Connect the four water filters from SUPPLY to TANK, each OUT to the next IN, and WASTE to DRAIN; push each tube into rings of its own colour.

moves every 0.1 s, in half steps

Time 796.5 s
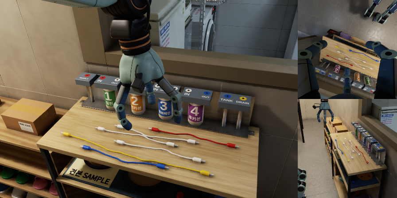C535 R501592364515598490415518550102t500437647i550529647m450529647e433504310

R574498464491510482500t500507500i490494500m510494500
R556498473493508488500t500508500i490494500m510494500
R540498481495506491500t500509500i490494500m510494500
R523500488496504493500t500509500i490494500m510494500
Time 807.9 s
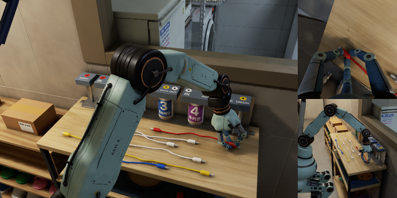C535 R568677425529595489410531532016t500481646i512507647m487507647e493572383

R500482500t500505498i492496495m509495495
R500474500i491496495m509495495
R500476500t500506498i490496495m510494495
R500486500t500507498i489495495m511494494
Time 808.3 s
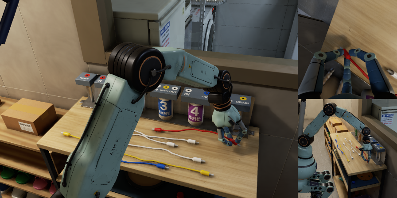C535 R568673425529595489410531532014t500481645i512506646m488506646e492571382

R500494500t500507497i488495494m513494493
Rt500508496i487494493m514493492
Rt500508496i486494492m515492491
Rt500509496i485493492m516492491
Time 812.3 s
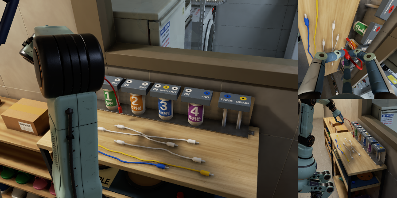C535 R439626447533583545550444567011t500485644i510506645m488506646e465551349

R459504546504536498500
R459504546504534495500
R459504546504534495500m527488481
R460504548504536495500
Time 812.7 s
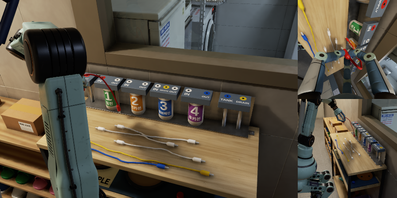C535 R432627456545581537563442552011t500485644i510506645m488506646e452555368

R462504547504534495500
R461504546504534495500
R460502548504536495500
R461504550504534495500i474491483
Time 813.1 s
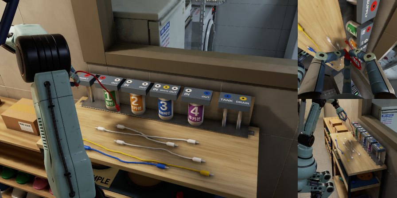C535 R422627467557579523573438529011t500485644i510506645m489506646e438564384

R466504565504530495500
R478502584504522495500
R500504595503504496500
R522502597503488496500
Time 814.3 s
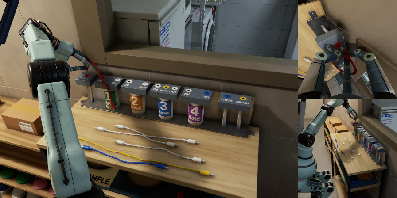C535 R423631506557576532568435535011t500485644i510506645m488506646e426591409

R500498500500498500500
hold
R500500500
Rt500513493i474491483m527489481
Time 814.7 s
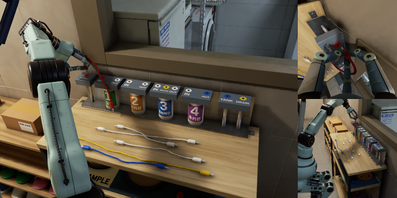C535 R423631506556576532568435535011t500485644i510506645m488506646e427591408

hold
hold
R500504500495502503500
R499508498489502506500
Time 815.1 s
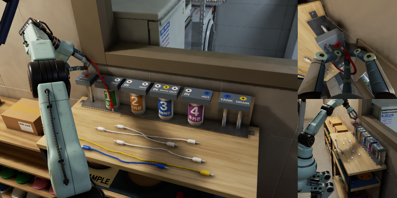C535 R423631506556577531568436536011t500485644i510506645m488506646e426592409

R499510498485500506500
R499510498487500505500
R500512500
R500512500498500501500
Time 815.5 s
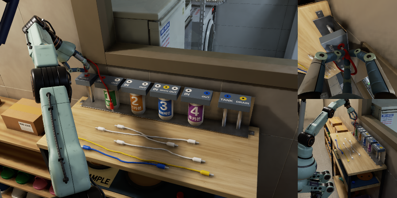C535 R423634506553581524571442541011t500485644i510506645m488506646e425598412

R502512499
R500516500
R500518500
R500522500
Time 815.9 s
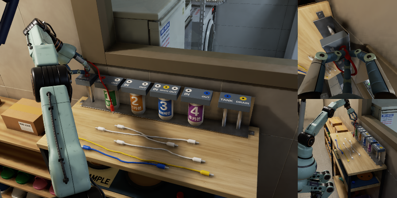C535 R423636505553581524571442540010t500486643i510508645m488507646e426597412

R500520500
Rt499510495m528488481
hold
hold
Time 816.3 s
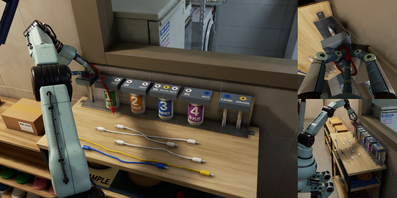C535 R423638505553581524571442540010t500487643i509509645m488508646e426596412

R501508502t500506497i483493490m520492489
R501506502t500502499i496498498m505498498
R501506502496494505500t500499500i501501500m499501500
R501504502493488508500t500498500m499501500
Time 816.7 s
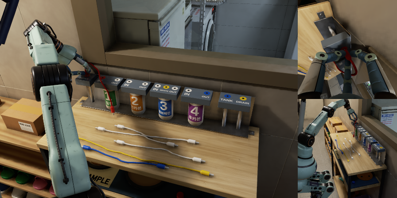C535 R423638505552582524571443542013t500487643i510510646m486509647e426595411

R504500500493482513500
R504496500492478515500
R504496500492476515500m501499499
R503496501492476515500
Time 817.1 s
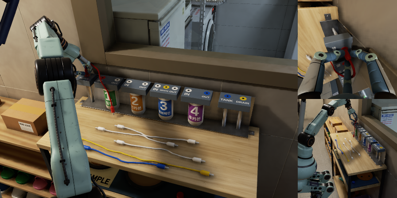C535 R423638505539588526568453556015t500485643i511510646m486509647e432589409

R504496500492476515500
R504494500492476515500
R503496501493482513500
R500496500496488509500m500501500
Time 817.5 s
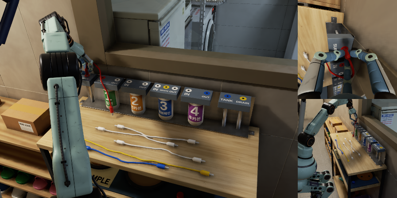C535 R423637505525593527562463569015t500485643i511510646m486508646e437585407

R502498499497492504500
Rt500502500
R500500500t500504500
hold
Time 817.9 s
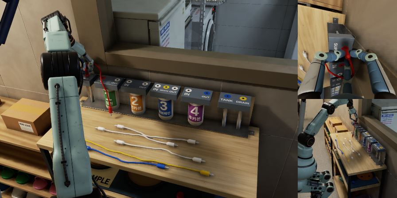C535 R423637505523594526560465572014t500486643i511510646m486508646e438584407

Rm501501500
Rt500502499
Ri500499500
Rt500502498m501501500
Rt500500501i495493497m507496497
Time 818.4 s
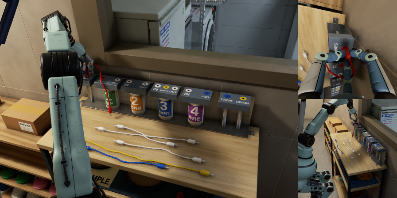C535 R423637505523594526560465572014t500487643i511510646m486509646e438584407

Rt500514493i478484483m524485483
Rt500526483i465477466m537478466
R500500500498500501500t500531477i462477459m540477458
Rt500530478i463477460m539478459
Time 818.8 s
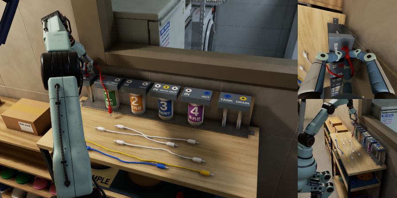C535 R423637505522594526560466572008t500487643i509507644m489506645e438584407

R501500502
Rm539478460
R500504500
R500506500
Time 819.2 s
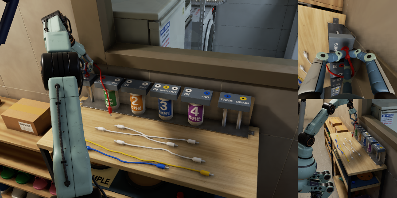C535 R423637505522594526561466572008t500488643i509507644m489506645e438585407

hold
hold
R501512502t500528480i464477463m538478462
R501518502t500527481i465478464m537479463
R501524502500500500500t500526482i466478465m536479464
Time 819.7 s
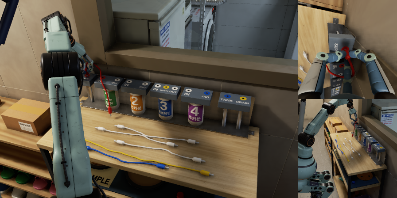C535 R423637505522594526561466572008t500489642i509508644m489507645e438584407

R502528504
R502532504t500525484i466478467m536479466
R502538504m535479466
R502542504i467477467m535479467
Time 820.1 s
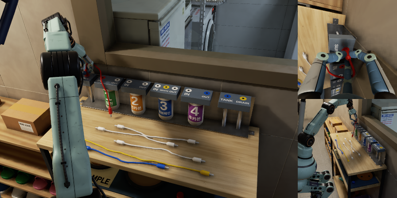C535 R423639505522594527561465571008t500490642i509509644m489508645e438583406

R503546505t500524484
R503540505
R503540505
hold
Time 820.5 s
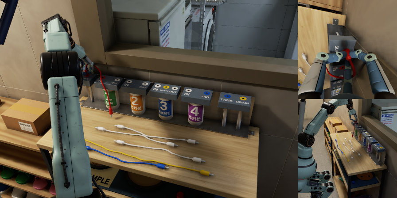C535 R423639505522594528561465571008t500490641i509509644m489508645e438584406

hold
R505522504
R504506503
R504498503
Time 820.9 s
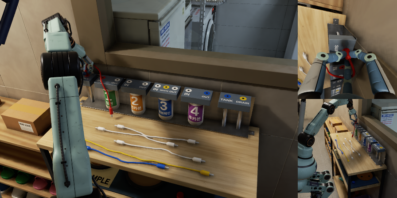C535 R423639505522594526561465572008t500489642i509508644m489507645e438584407

R503492501
R503490501
hold
hold
R502496499t500522486i470480472m532481471
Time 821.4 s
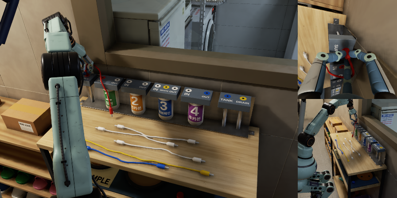C535 R423638505522594525561466572008t500488643i509507644m489506645e438585407

R502500499t500510495i484489488m518490487
Rt500494502i504500500m498501499
Rt500488503i512504502m491505501
R501498502t500487504i513505502m490506502
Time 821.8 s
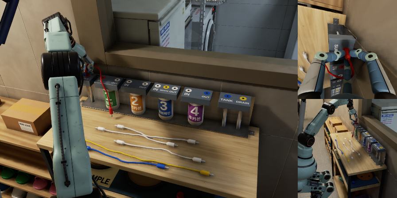C535 R423638505522594526561466572013t500485644i511508645m487507645e438584407

R500492500m490506502
R499484494t500498501i503502501m492506502
R497476486m494505501
R490468469
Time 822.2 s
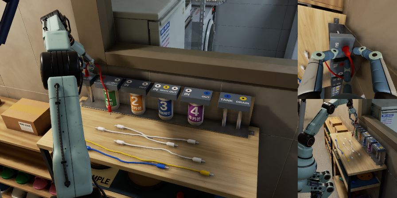C535 R423636504522594526561466572034t500475647i522512647m478512647e438583406

R483468455500498500500
R475480432502494499500m499501500
R474500416502492499500m503498500
R491514410502488499500
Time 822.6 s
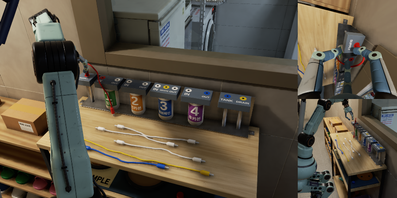C535 R419631492522593528558464573036t500475647i521512647m475515647e441570393

R515524413502486499500m504497500
R545530427502484499500
R567534442501484497500
R579536452501486497500
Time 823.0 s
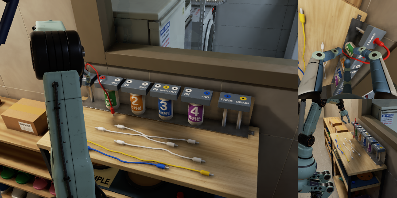C535 R426637474520592533548462579033t500475647i521512647m479512647e451559377

R581536457502486499500
R583534461502486499500
R583536461501486497500
R577540466501486497500
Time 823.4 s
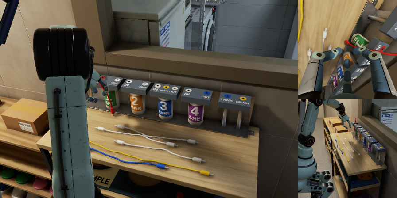C535 R445645465517591537539460583033t500475647i521512647m480512647e458554365

R569544473503486496500
R545544490502490499500
R522542504502494499500
R507530510
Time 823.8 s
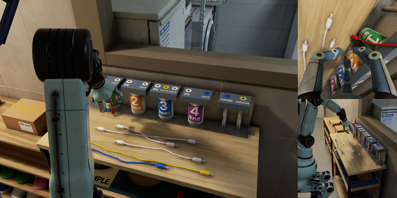C535 R455654462514591539532458585032t500475647i521512647m480512647e460553364

R503516505
hold
hold
hold
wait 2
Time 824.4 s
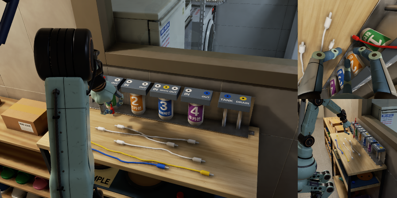C535 R455657463515591540532458585032t500475647i521512647m480512647e460554365

R493510513495496496500
R484520526488492490500
R476530540484490486500
R472536546482490482500
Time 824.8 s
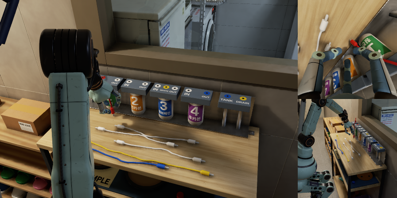C535 R452662469520593532523464590032t500475647i521512647m480512647e458557374

R479542545484492483500
R488544542489494488500
R501536531495496494500
R508528519
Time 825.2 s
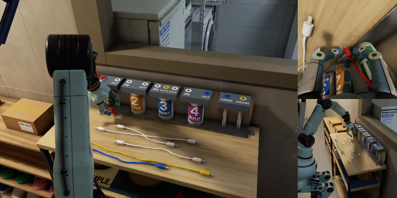C535 R450670476526593526517469594032t500475647i521512647m480512647e453565389

R507516510
R504510507
hold
hold
hold
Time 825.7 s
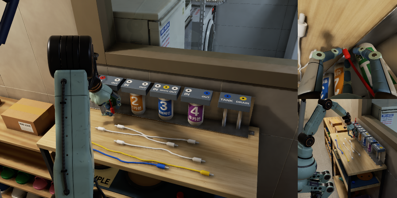C535 R451672478526593526517469593032t500475647i521512647m480512647e453567391

hold
hold
R497498499t500512500i490494500m505497500
hold
R497498499t500506499i494497499m506497499
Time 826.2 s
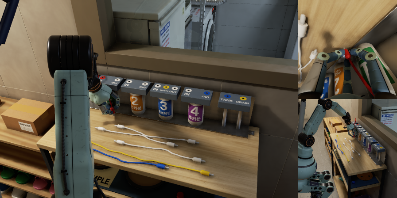C535 R450672478526593526517469593017t500486647i514508647m483510647e453567390

Rt500503499i496498499m506497499
Rt500503499i496498498m503498498
R500498500t500510496i488493494m511494494
Rt500516492i480488487m519489488
